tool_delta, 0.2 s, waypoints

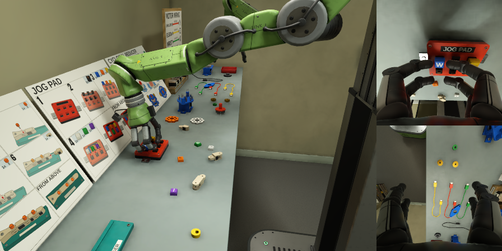R 203 240 1386, 0 100 0, -100 0 8, 126, tips 18 -74 147, 18 74 147, -18 74 147, -18 -74 147. L -121 413 784, 26 97 -5, 19 0 98, 22, tips 18 19 131, 18 -19 130, -18 -17 131, -18 17 131. Base. Camera 445, 0 40 92, 100 1 0

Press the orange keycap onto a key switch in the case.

R500500500500500500500m500500500 L500500500500500500499t500500500i500500500m500499500r500500500
